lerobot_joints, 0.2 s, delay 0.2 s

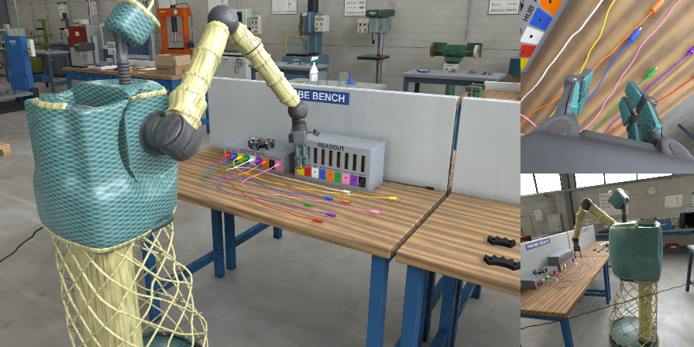R joints 139 -13 -17 110 31 -33 32, 709 -289 150, 3 -8 -100, -88 -47 1, 56. Torso joints 700. Base. Camera -948 -1403 774, 73 60 -32, 63 -78 -2
{"j1.pos": 138.6, "j2.pos": -13.3, "j3.pos": -16.7, "j4.pos": 110.0, "j5.pos": 31.3, "j6.pos": -33.1, "j7.pos": 31.6, "grip.pos": 50, "t1.pos": 700.5, "forward.pos": 0.0, "left.pos": 0.0, "turn_left.pos": 0.0}

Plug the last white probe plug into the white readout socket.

{"j1.pos": 134.0, "j2.pos": -11.2, "j3.pos": -19.9, "j4.pos": 104.5, "j5.pos": 32.9, "j6.pos": -34.2, "j7.pos": 35.7, "grip.pos": 50, "t1.pos": 700.4, "forward.pos": 0.0, "left.pos": 0.0, "turn_left.pos": 0.0}
